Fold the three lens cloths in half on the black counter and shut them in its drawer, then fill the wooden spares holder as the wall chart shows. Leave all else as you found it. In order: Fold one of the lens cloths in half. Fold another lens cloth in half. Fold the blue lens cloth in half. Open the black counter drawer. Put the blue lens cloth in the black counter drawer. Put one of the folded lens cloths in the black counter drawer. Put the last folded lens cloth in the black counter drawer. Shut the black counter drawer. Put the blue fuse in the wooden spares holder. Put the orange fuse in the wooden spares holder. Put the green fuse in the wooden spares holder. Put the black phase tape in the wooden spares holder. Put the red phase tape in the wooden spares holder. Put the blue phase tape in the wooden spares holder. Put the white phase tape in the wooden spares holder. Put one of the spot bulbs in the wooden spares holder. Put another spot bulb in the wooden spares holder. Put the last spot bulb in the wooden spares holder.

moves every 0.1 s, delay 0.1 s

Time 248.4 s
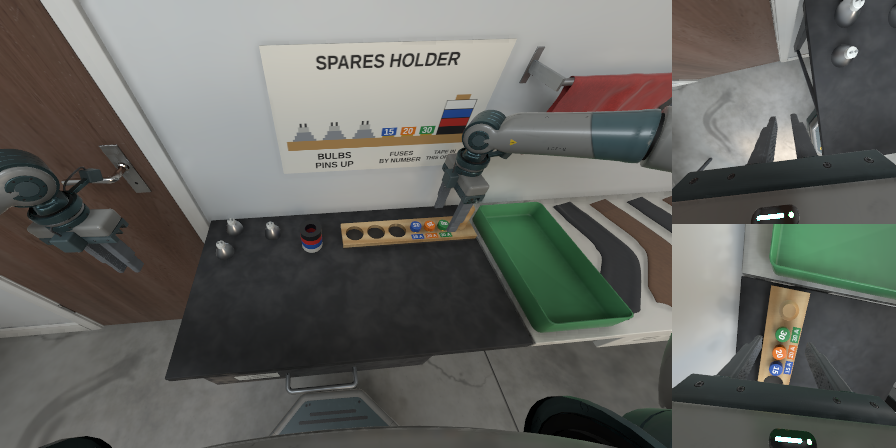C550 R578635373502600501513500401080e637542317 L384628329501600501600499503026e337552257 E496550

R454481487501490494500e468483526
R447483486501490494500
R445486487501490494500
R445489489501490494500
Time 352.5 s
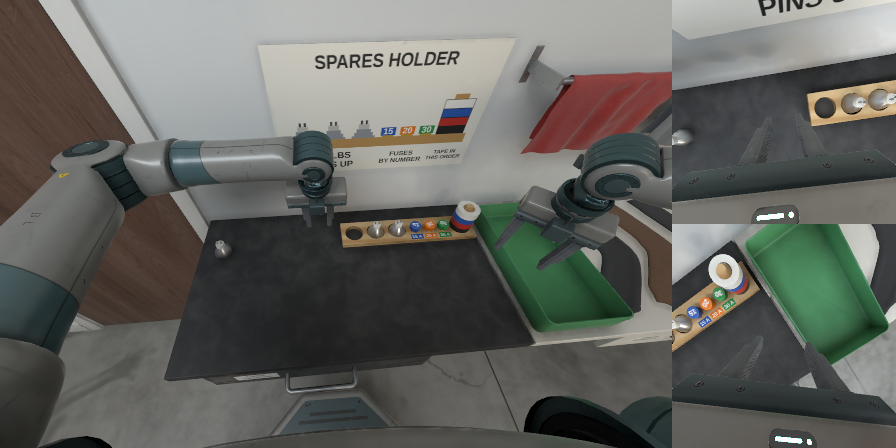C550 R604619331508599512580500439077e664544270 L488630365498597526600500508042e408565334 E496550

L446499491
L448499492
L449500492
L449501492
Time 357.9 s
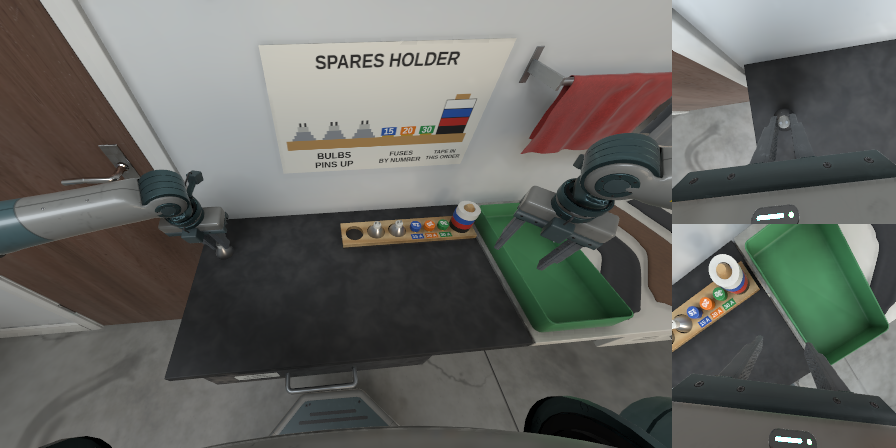C550 R604619331509599512580500439077e664544270 L422644357498597526600500508021e353566292 E496550

L500500499500500500497
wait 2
L500496499500500500497
L500492499
L501484499
L503479499
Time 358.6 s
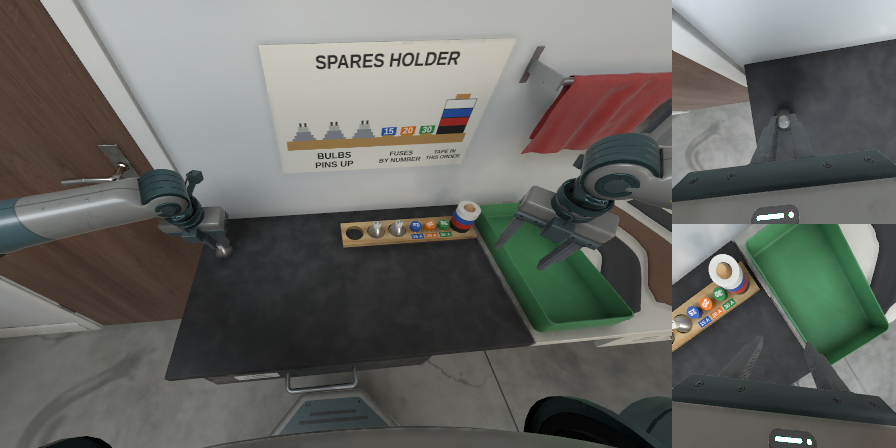C550 R604619331509599511580500439077e664544270 L422643356498597526600500508021e353566292 E496550

L507479499
L512483500
L521486502
L529488504e518497525
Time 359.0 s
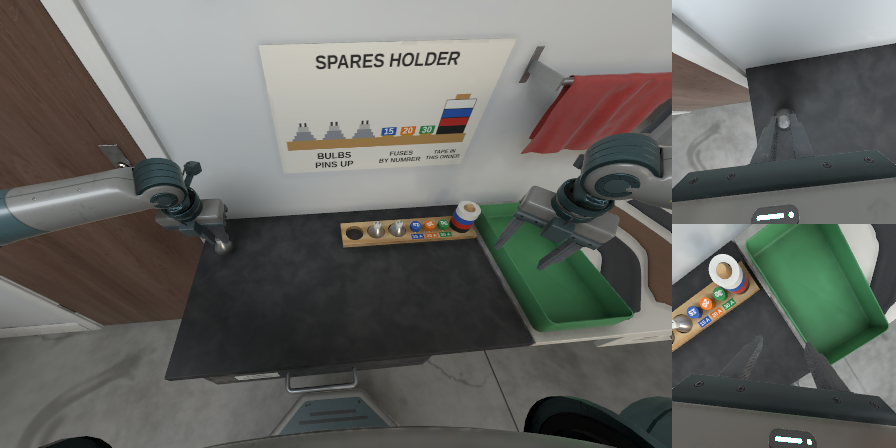C550 R604619331509599512580500439077e664544270 L424637356498597526600500508021e354564294 E496550

L540490505e524498532
L547492506
L553493507
L557493508
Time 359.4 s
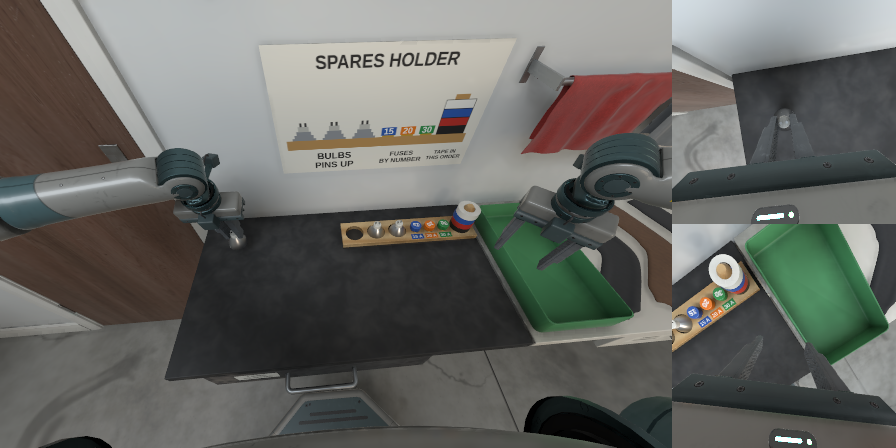C550 R604619331509599512580500439077e664544270 L436634358498597526600500508021e361563304 E496550

L559495508
L559496508e548503539
L558497508e549502536
L555497507e548501532
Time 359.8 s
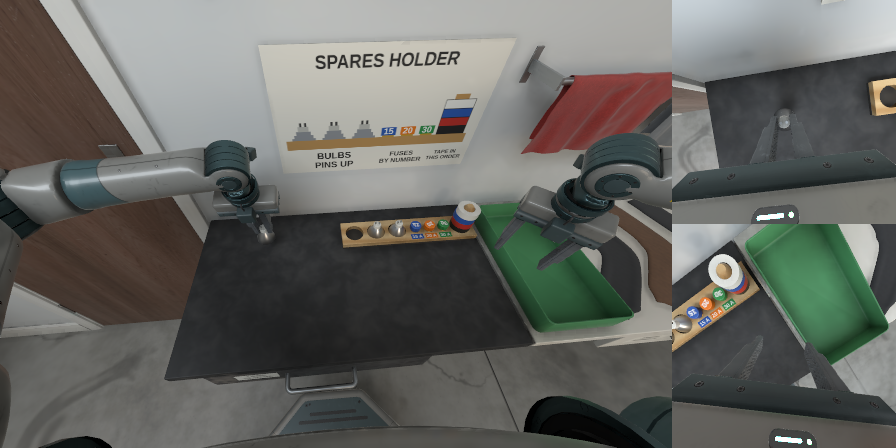C550 R604619331509599511580500439077e664544270 L456632361498597526600500508021e377565317 E496550

L552498507
L550499507
L550499508
L550499508
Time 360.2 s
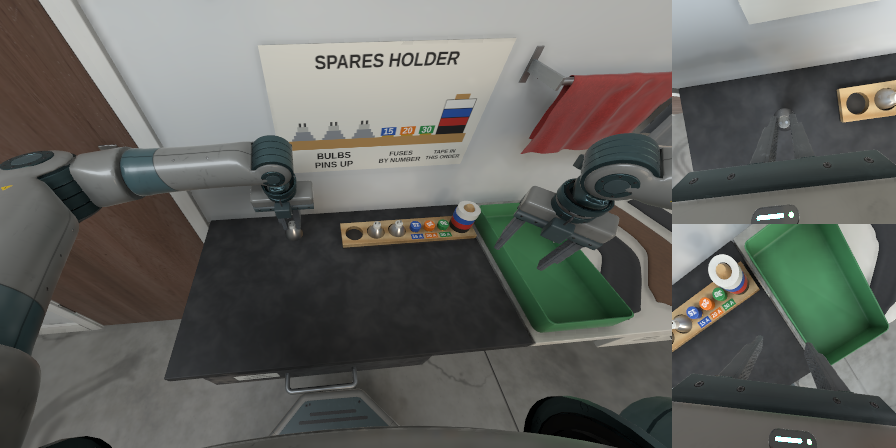C550 R604619331509599511580500439077e664544270 L474632364498597525600500508021e393565328 E496550

L550499508
L549500507e547501516
L549500507e547500514
L548500506e547500512
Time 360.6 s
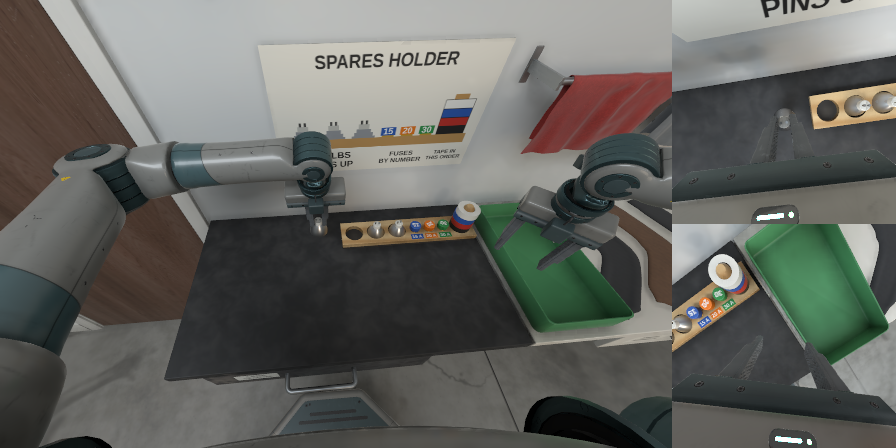C550 R604619331509599511580500439077e664544270 L491632367498597525600500508021e409567334 E496550

L545500505e544502509
L540501504e540501507
L533502502
L526503501
